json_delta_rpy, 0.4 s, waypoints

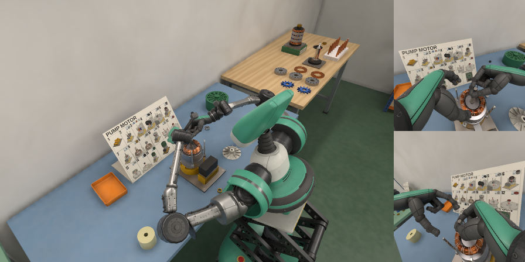R 467 63 229, -14 84 -53, 98 17 1, 0, tips 17 45 122, 18 52 123, 6 45 63, -10 43 56, -22 42 51. L 473 103 246, -5 -53 -85, -100 9 0, 75, tips 15 -2 124, 23 -92 125, 6 -91 125, -10 -41 66, -21 -39 59. Base. Camera -95 751 1056, 45 -59 -66, -81 -59 -3

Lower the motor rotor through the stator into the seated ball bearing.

{"right": {"position": {"x": 2.1, "y": -4.0, "z": -3.4}, "rotation": {"roll": -0.4, "pitch": 0.7, "yaw": -0.5}, "grip": 0.01, "thumb": {"thumb_x": 4.0, "thumb_y": 33.3, "thumb_z": -20.9}, "index": {"index_x": 7.0, "index_y": -34.2, "index_z": -23.1}, "middle": {"middle_x": -0.1, "middle_y": 0.0, "middle_z": -0.1}, "ring": {"ring_x": -0.2, "ring_y": -0.2, "ring_z": -0.1}, "little": {"little_x": 0.5, "little_y": -0.4, "little_z": 0.3}}, "left": {"position": {"x": 2.5, "y": -4.2, "z": -0.4}, "rotation": {"roll": 0.2, "pitch": 0.3, "yaw": 0.0}, "thumb": {"thumb_x": 0.1, "thumb_y": 0.7, "thumb_z": -0.1}, "index": {"index_x": 0.1, "index_y": -0.5, "index_z": -0.3}, "middle": {"middle_x": 0.1, "middle_y": -0.4, "middle_z": 0.3}, "ring": {"ring_x": -0.1, "ring_y": -0.2, "ring_z": -0.6}, "little": {"little_x": 0.3, "little_y": 0.0, "little_z": 0.0}}, "base": {"forward": 0.1, "left": 0.4, "turn_left": 0.1}}
